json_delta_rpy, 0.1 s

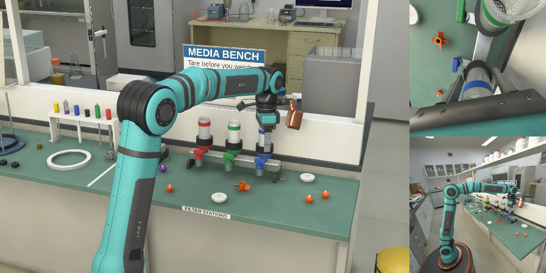R 747 -237 122, 0 0 -100, 91 41 0, 68. Camera -781 -561 796, 87 31 -38, 33 -94 -1

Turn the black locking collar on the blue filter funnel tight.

{}
